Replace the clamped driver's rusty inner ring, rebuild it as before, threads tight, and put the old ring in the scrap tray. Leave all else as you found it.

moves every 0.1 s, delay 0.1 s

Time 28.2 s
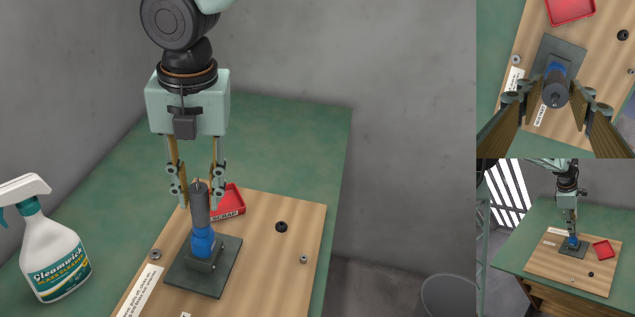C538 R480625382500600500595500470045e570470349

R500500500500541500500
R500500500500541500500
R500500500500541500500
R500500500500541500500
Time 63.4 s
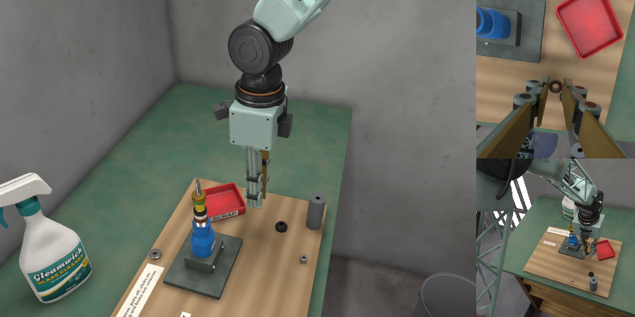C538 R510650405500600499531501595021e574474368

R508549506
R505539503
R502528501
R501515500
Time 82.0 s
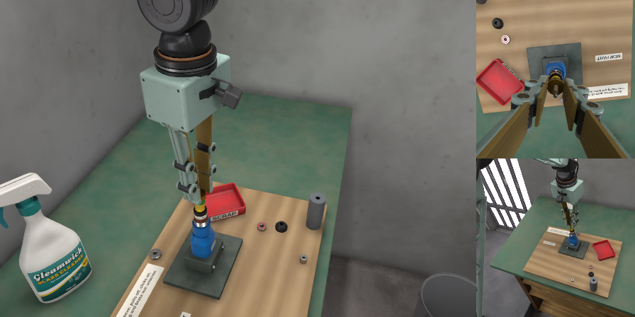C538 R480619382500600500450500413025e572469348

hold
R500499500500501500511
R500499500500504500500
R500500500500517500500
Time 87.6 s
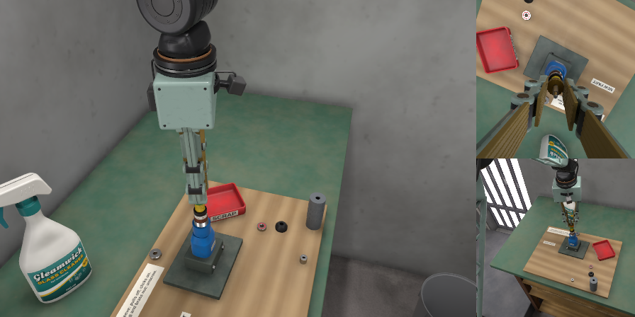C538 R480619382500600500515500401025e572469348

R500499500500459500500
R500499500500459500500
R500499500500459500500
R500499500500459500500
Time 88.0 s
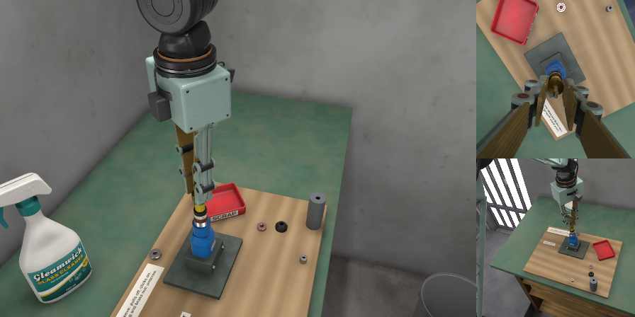C538 R480619382500600500569500428025e572469348

R500499500500459500500
R500499500500459500500
R500499500500459500500
R500499500500459500500
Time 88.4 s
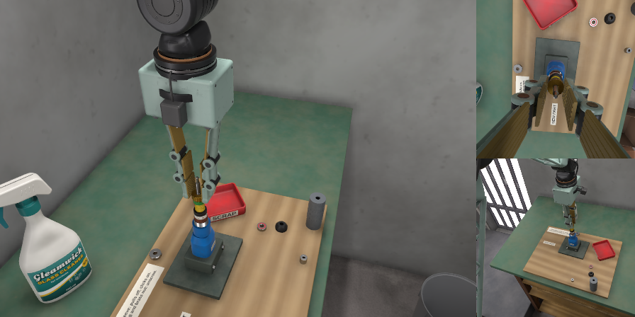C538 R480619382500600500598500480025e572469348

R500499500500459500500
R500499500500458500500
R500499500500458500500
R500499500500459500500
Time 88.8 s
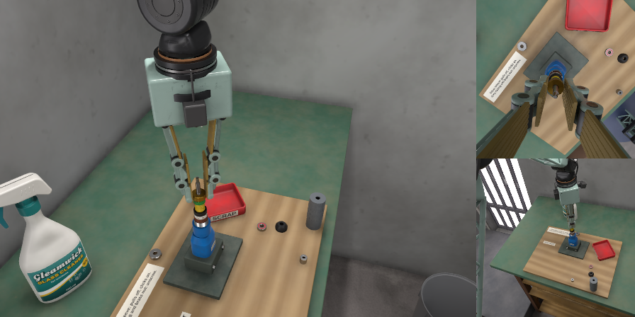C538 R480619382500600500592500540025e572468348

R500499500500459500500
R500499500500459500500
R500499500500459500500
R500499500500459500500
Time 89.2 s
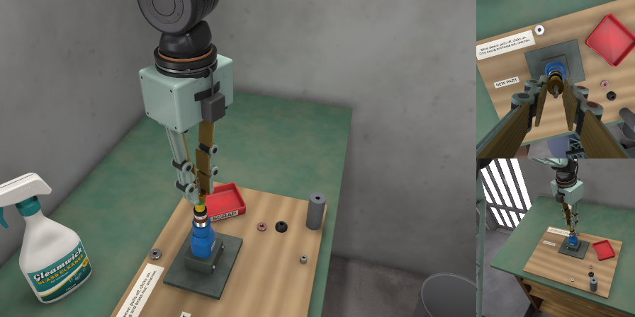C538 R480619382500600500553500585025e573468348

R500499500500459500500
R500499500500459500500
R500499500500459500500
R500499500500459500500
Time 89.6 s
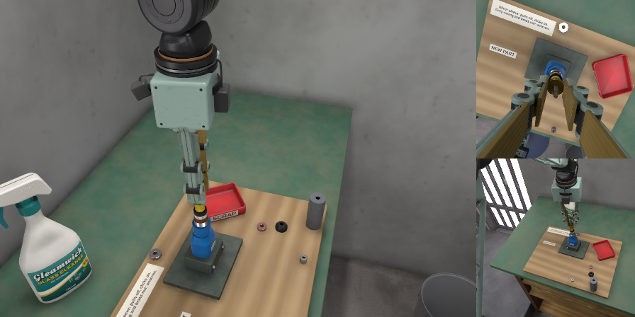C538 R480619382500600500495500600025e573468348

R500499500500459500500
R500499500500459500500
R500499500500459500500
R500499500500458500500
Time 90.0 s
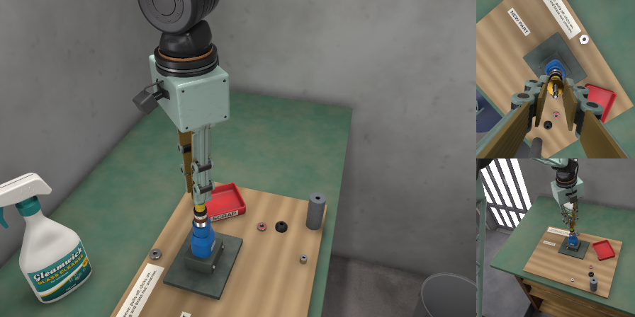C538 R480619382500600500439500579025e573468348

R500499500500459500500
R500499500500459500500
R500499500500459500500
R500499500500459500500
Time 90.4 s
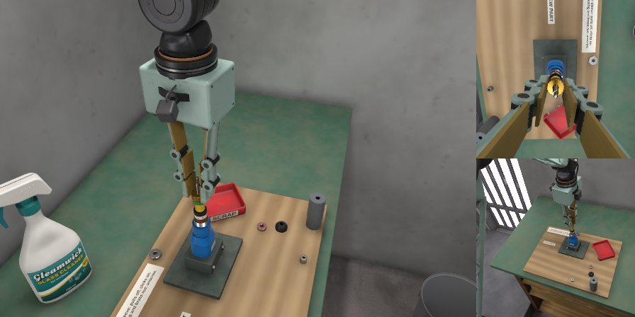C538 R480619382500600500405500530025e573468348

R500499500500459500500
R500499500500459500500
R500499500501459500500
R500499500501459500500
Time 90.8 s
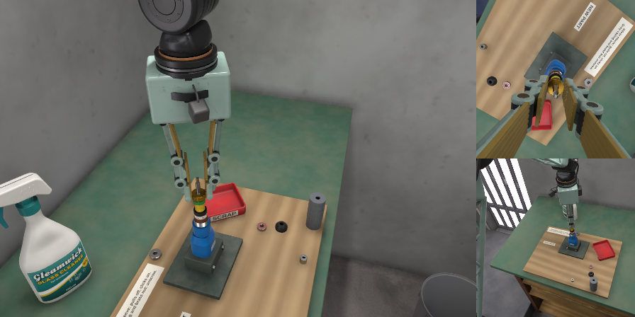C538 R480619382500600500407500464025e573468348

R500499500500459500500
R500499500500458500500
R500499500500461500500
R500499500500476500500
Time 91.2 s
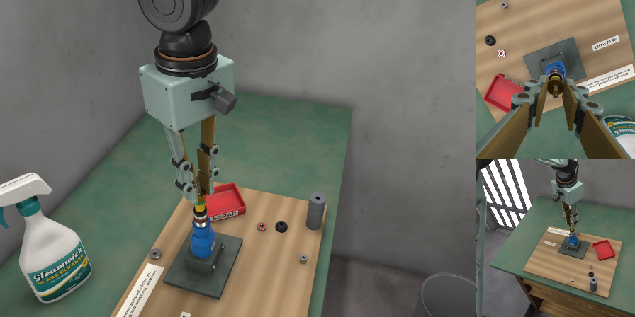C538 R480619382500600500444500417025e573468348

R500499500500491500500
hold
hold
hold
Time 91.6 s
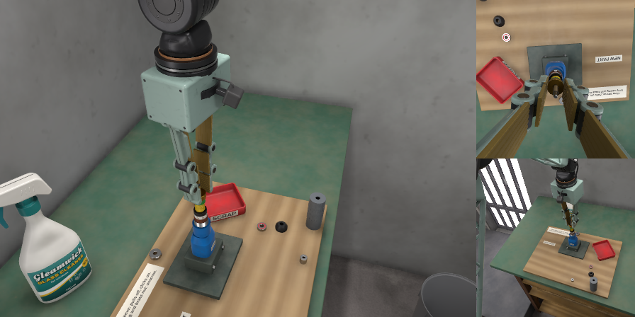C538 R480619382500600500450500413025e573468348

hold
hold
R500498500
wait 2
R500498500500501500511
R500498500500504500500
R500498500500518500500
R500499500500532500500
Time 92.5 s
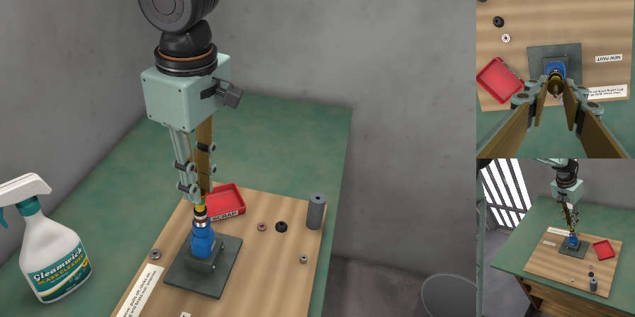C538 R480618382500600500441500419036e573468348

R500501500500540500500
R500501500500542500500
R500500500500541500500
R500500500500541500500
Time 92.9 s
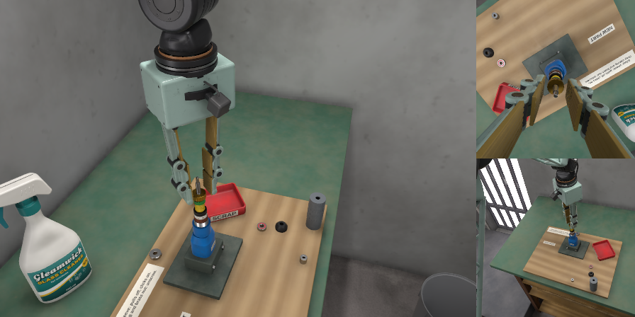C538 R480618382500600500409500459036e573468348

R500500500500541500500
R500500500500541500500
R500500500500541500500
R500500500500541500500
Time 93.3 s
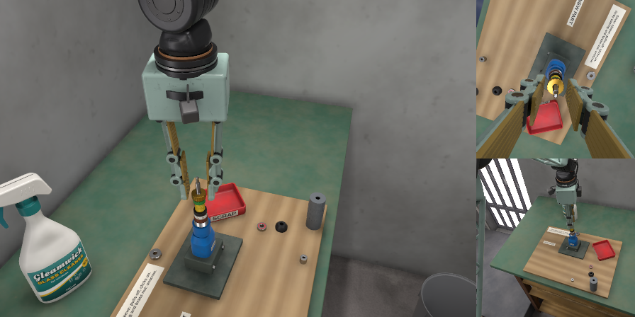C538 R480618382500600500402500519036e573468348

R500500500500541500500
R500500500500541500500
R500500500500541500500
R500500500500541500500
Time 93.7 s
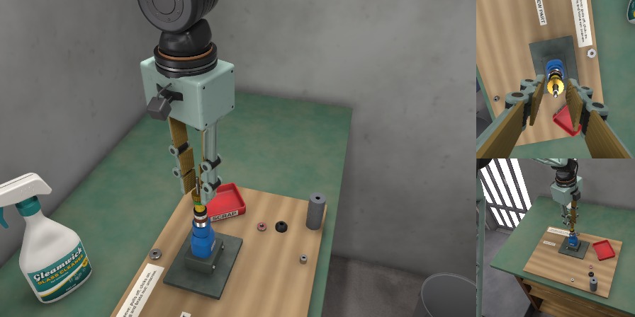C538 R480618382500600500430500571036e573468348

R500500500499541500500
R500500500499541500500
R500500500500541500500
R500500500500541500500
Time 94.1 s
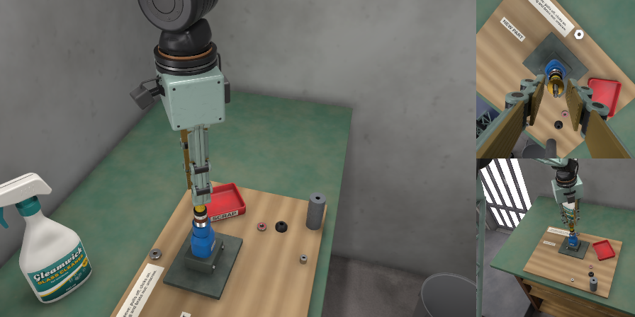C538 R480618382500600500483500599036e573468348

R500500500500541500500
R500500500500542500500
R500500499500541500500
R500500500500541500500
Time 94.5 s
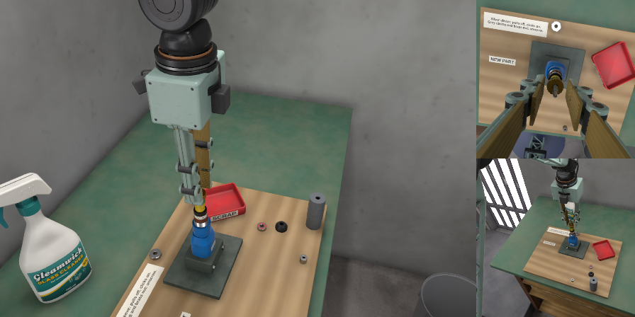C538 R480618382500600500549500587036e573468348

R500500501500541500500
R500500500500541500500
R500500500500541500500
R500500500500541500500
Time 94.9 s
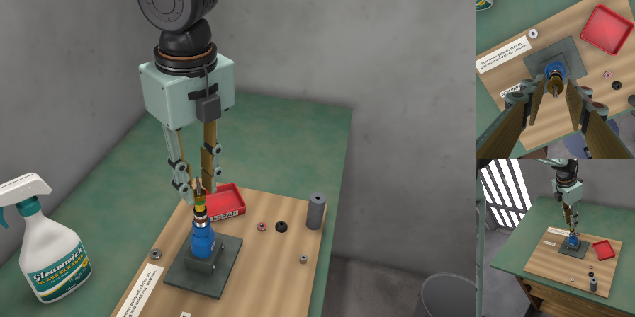C538 R480618382500600500586500550036e573468348

R500500500500541500500
R500500500500541500500
R500500500500541500500
R500500500500541500500
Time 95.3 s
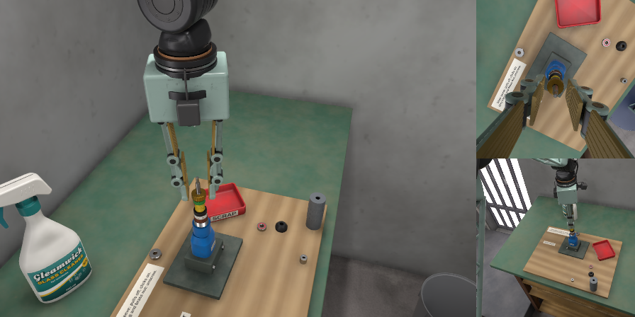C538 R480618382500600500599500485036e573468348

R500500500500541500500
R500500500500541500500
R500500500500541500500
R500500500500541500500
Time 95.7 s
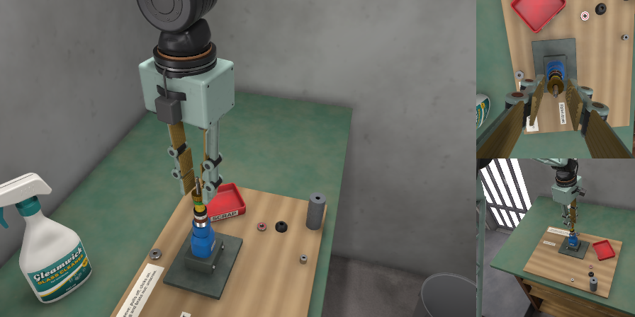C538 R480618382500600500577500437036e573468348

R500500500500541500500
R500500500500541500500
R500500500500541500500
R500500500500542500500
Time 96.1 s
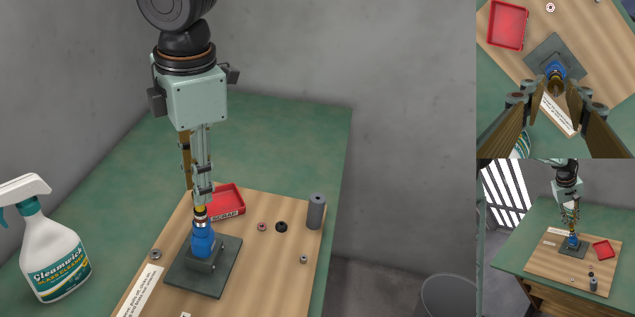C538 R480618382500600500520500402036e572468348

R500500500500539500500
R500500500500524500500
hold
R500500500500501500500
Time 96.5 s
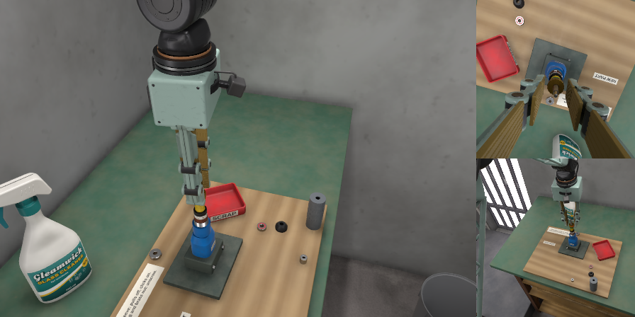C538 R480618382500600500483500401036e572469348

hold
hold
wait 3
R500501500
hold
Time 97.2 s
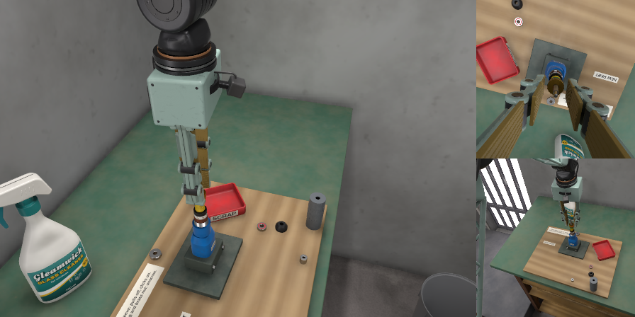C538 R480618382500600500483500401036e572469348

hold
hold
R500500500500499500464
R500500500500496500500
R500500500500483500500
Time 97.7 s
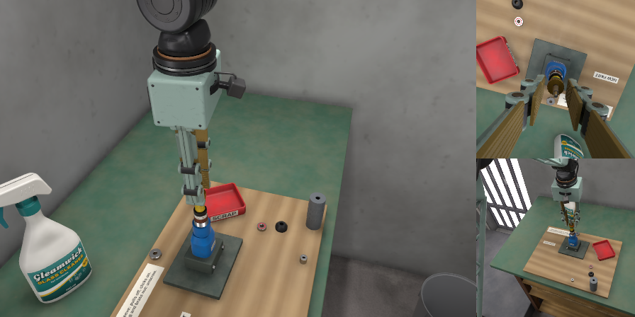C538 R480618382500600500486500401026e572469348

R500500500500468501500
R500500500500460501500
R500500500500459500500
R500500500500458499500
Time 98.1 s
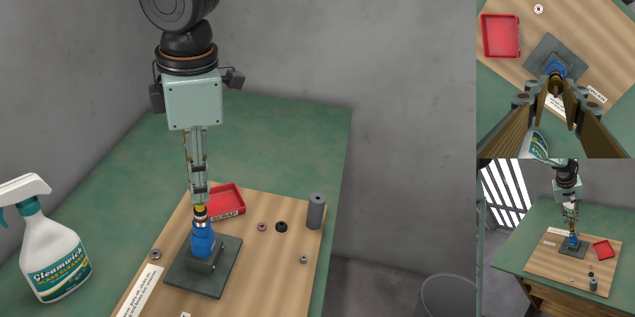C538 R480618382500600500537500407025e573468348

R500500500500458500500
R500500500500459500500
R500500500500459500500
R500500500500459500500
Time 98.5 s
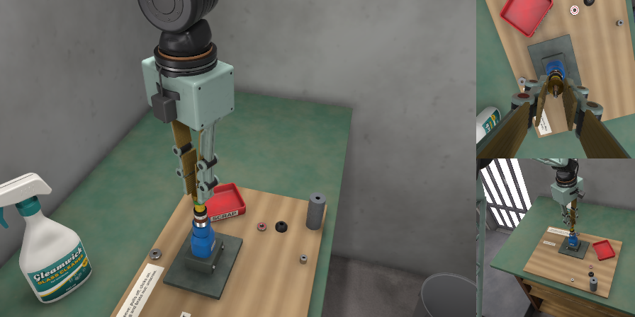C538 R480618382500600500588500452025e573468348

R500500500500459500500
R500499500500459500500
R500499500500459500500
R500499500500459500500
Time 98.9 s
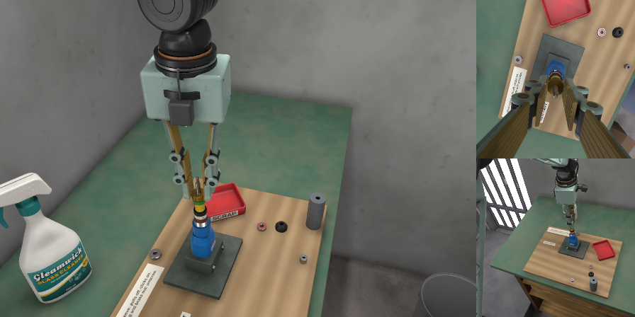C538 R480618382500600500600500503025e573468348

R500499500500459500500
R500499500500459500500
R500499500500459500500
R500499500500458500500
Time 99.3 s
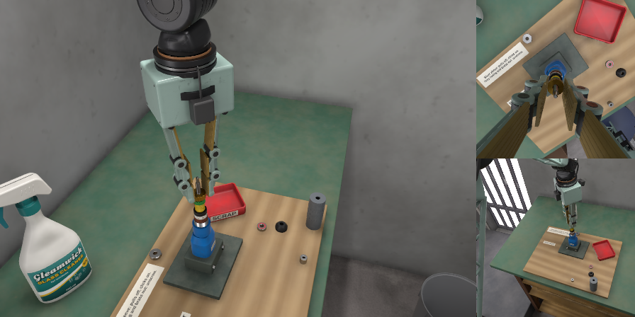C538 R480618382500600500581500559025e573468348

R500499500500459500500
R500498500500459500500
R500498500500459500500
R500498500500459500500
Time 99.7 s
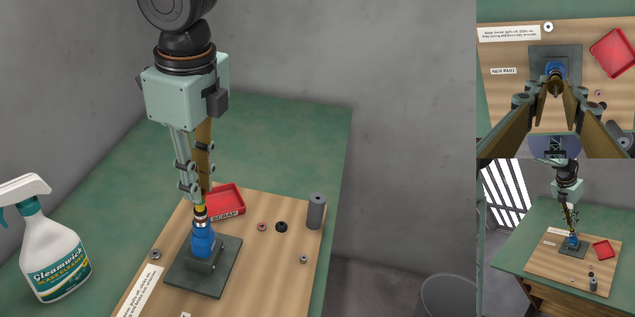C538 R480618382500600500533500595025e572469348

R500498500500459500500
R500498500500459500500
R500498500500459500500
R500498500500459500500
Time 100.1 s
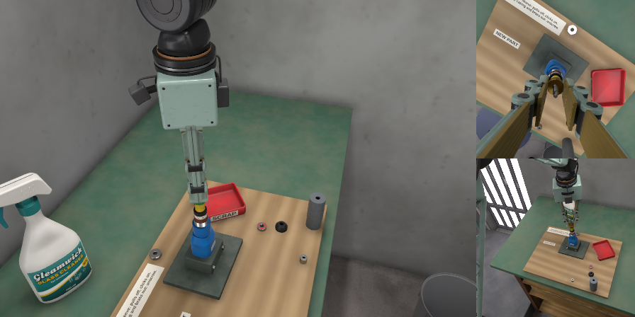C538 R480618382500600500473500596025e572468348

R500498500500459500500
R500497500500459500500
R500497500500458500500
R500497500500458500500
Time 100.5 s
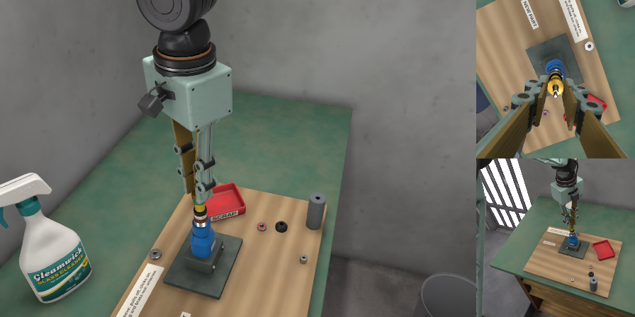C538 R480618382500600500423500563025e573468348

R500497500500459500500
R500497500500459500500
R500497500500459500500
R500497500500459500500
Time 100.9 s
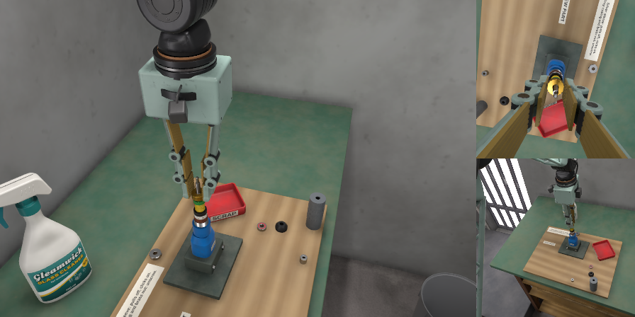C538 R480618382500600500400500508025e573468348

R500497500500459500500
R500496500500459500500
R500496500500459500500
R500496500500459500500
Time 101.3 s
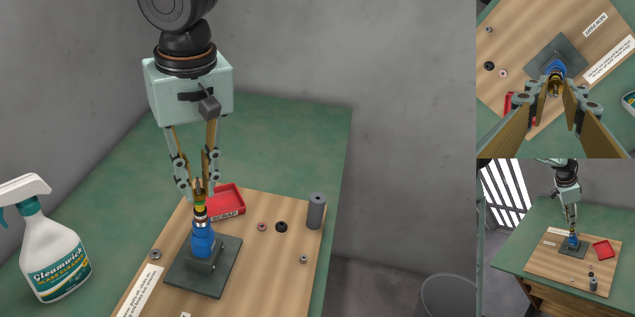C538 R480618382500600500418500443025e573468348

R500496500500459500500
R500496500500461500500
R500496500500475500500
hold
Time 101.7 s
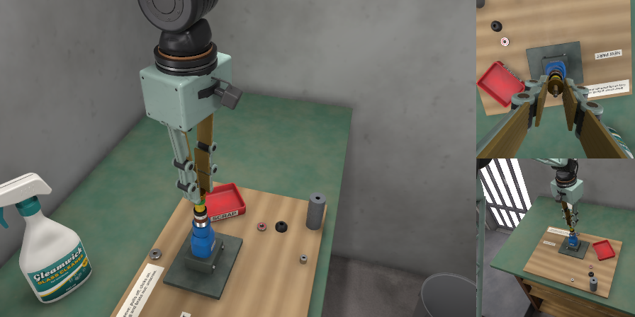C538 R480618382500600500450500413025e573468348

hold
hold
R500500500500500500500
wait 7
R500498500500501500511
R500496500500504500500
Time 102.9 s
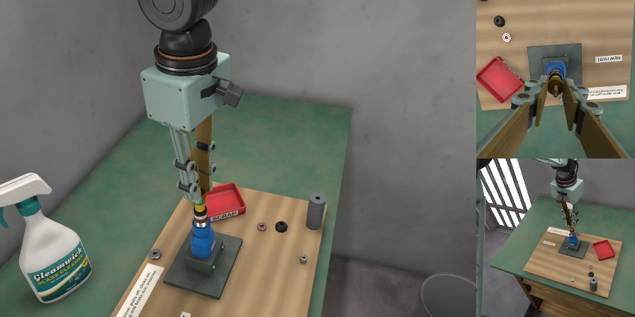C538 R480618382500600500450500413025e573468348

R500496500500518500500
R500496500500532500500
R500500500500540500500
R500502500500541500500
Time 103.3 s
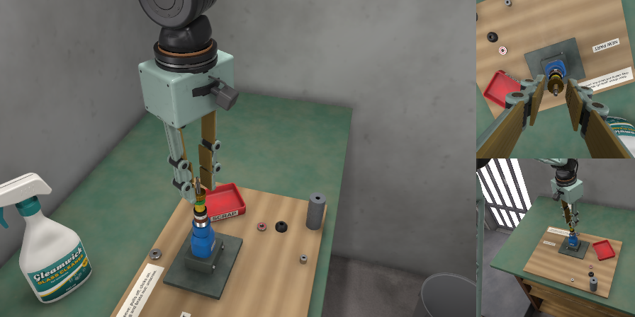C538 R480617382500600500420500439036e573468348

R500501500500541500500
R500500500500541500500
R500500500500541500500
R500500500500541500500
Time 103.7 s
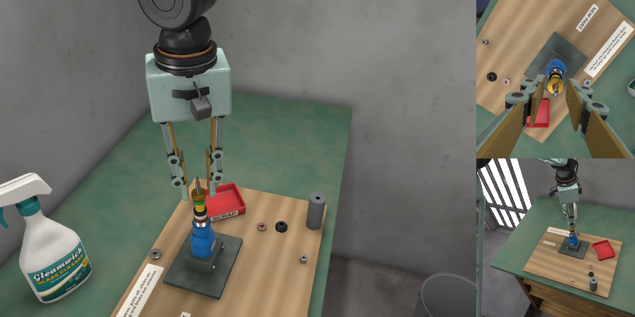C538 R480617382500600500400500495036e573468348

R500501500500541500500
R500501500500540500500
R500500500500540500500
R500500500500541500500
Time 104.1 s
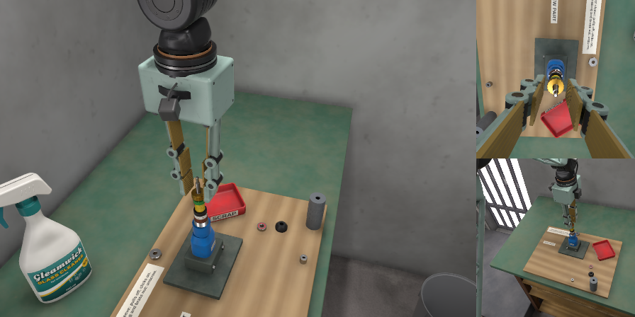C538 R480618382500600500415500552036e573468348

R500500500500541500500
R500501500500541500500
R500500500500541500500
R500500500500541500500
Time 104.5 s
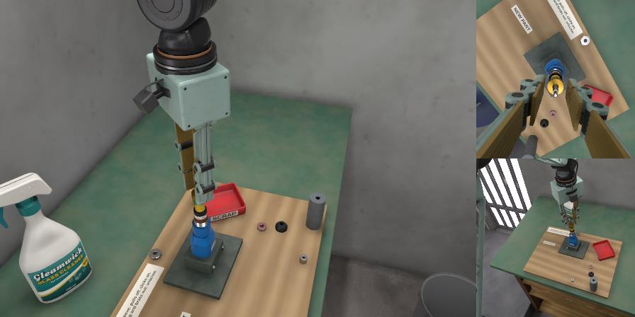C538 R480618382500600500460500592036e573468348

R500500500500541500500
R500501500500541500500
R500501500500540500500
R500500500500541500500
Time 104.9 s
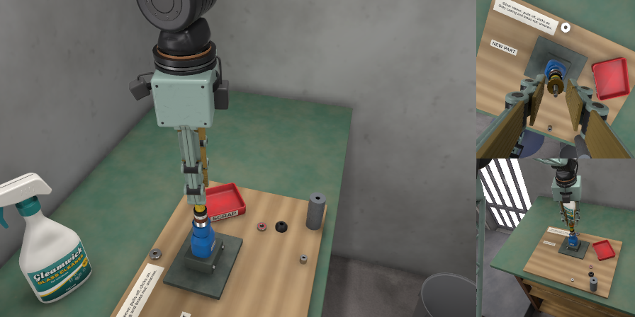C538 R480618382500600500526500597036e573468348

R500500500500541500500
R500500500500533500500
R500500500500517500500
R500500500
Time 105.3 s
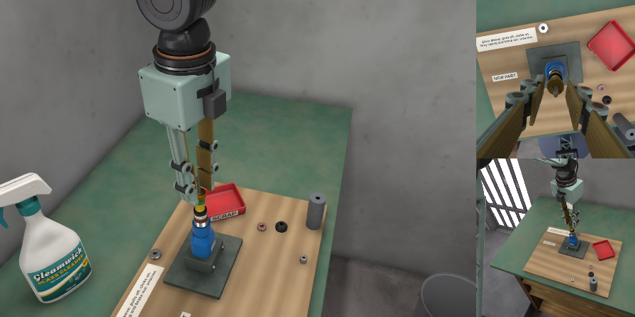C538 R480618382500600500561500580036e573468348

hold
R500500500500500500500
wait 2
R500500500500499500464
R500500500500496500500
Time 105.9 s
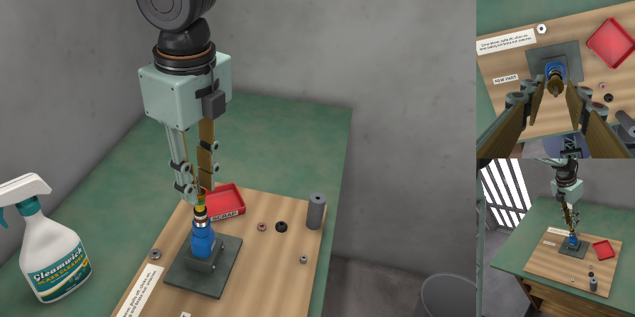C538 R480618382500600500560500580036e573468348

R500500500500482500500
R500500500500468500500
R500500500500460500500
R500499500500459500500
